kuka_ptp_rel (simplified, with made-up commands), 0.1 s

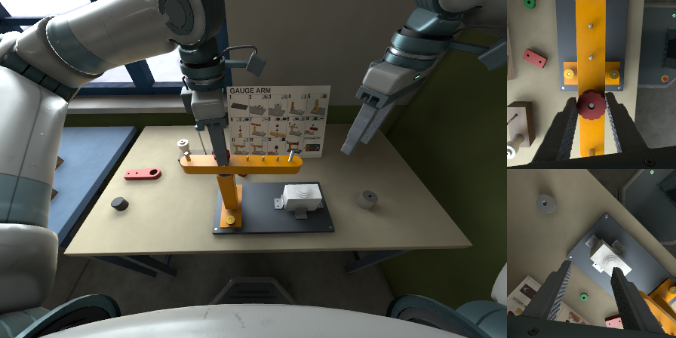R joints 112 51 -80 127 -62 103 -135, 430 -241 304, 0 0 -100, -58 82 0, 57. L joints 100 26 -70 125 111 -104 -158, 425 76 274, 0 -1 -100, -99 -16 0, 39. Torso joints 653. Base. Head 0 50. Camera 133 -1 565, 64 0 -77, 0 -100 0

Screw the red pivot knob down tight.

L: PTP_REL {A1 0.23, A2 0.07, A3 -0.27, A4 0.02, A5 0.05, A6 0.25, A7 1.84}
L: GRIP(36.5)
